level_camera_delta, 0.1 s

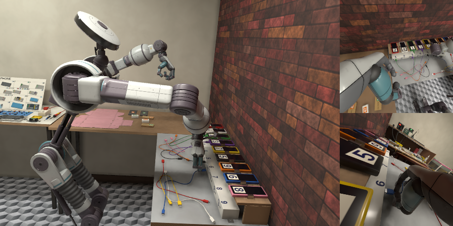R 197 686 1259, 3 98 -21, -24 -19 -95, 0, tips 25 48 134, 31 65 136, 8 56 80. L -28 288 1849, -33 81 -49, -90 -42 -8, 9, tips 24 -37 133, 26 -80 135, 9 -54 93. Base. Camera 707, 2 28 96, 100 -6 0

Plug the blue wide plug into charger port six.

R500499500503499501500t500509495i499490494m500500499 L500500500500500500499t500500500i499499500m500500500 B500500500
